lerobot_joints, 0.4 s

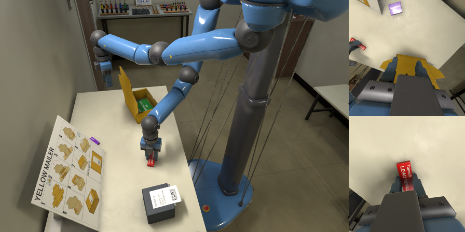R joints -44 19 60 0 -79 -30, 411 104 16, 0 0 -100, 96 -27 0, 31. L joints -39 60 36 0 -96 56, 590 -192 292, 0 0 -100, 29 -96 0, 50. Torso joints 803. Base. Camera 449 859 929, -15 -75 -65, -98 18 2
{"right_j1.pos": -44.0, "right_j2.pos": 19.4, "right_j3.pos": 59.6, "right_j4.pos": 0.0, "right_j5.pos": -78.8, "right_j6.pos": -30.1, "right_grip.pos": 33, "left_j1.pos": -38.6, "left_j2.pos": 60.1, "left_j3.pos": 36.0, "left_j4.pos": 0.1, "left_j5.pos": -96.1, "left_j6.pos": 55.6, "left_grip.pos": 53, "t1.pos": 802.8, "forward.pos": 0.0, "left.pos": 0.0, "turn_left.pos": 0.0}

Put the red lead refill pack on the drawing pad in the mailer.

{"right_j1.pos": -44.1, "right_j2.pos": 17.5, "right_j3.pos": 69.5, "right_j4.pos": 0.0, "right_j5.pos": -86.9, "right_j6.pos": -30.0, "right_grip.pos": 31, "left_j1.pos": -38.6, "left_j2.pos": 60.1, "left_j3.pos": 36.1, "left_j4.pos": 0.1, "left_j5.pos": -96.1, "left_j6.pos": 55.6, "left_grip.pos": 53, "t1.pos": 802.8, "forward.pos": 0.1, "left.pos": -0.2, "turn_left.pos": 0.0}
